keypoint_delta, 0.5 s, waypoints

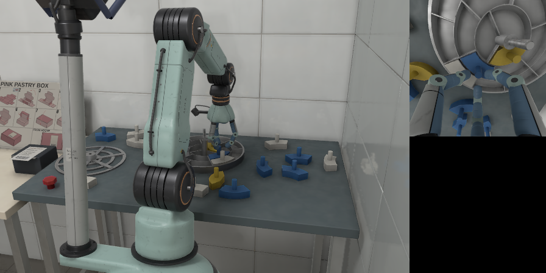R 45 526 1235, -1 100 1, 65 -1 76, 30, tips 0 -23 147, 20 12 147, -20 11 146. Base. Camera 600, -1 37 93, 100 2 0

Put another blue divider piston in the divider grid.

R579468456498501495505501500t500500500i501500500m499500500
